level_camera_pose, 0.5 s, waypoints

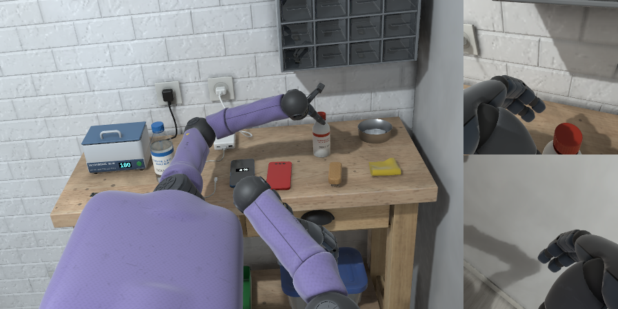R 76 736 829, 0 100 0, 100 0 -3, 83, tips 17 -11 104, 26 92 107, 7 92 107. L 166 725 1440, 58 74 34, 51 0 -86, 69, tips 17 1 106, 26 -84 107, 7 -84 107. Camera 864, -5 50 87, 99 11 0
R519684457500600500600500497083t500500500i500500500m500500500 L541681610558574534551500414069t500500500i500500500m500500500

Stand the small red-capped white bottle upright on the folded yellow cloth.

L547698613558574534551500414068t500500499i500502500m500502500
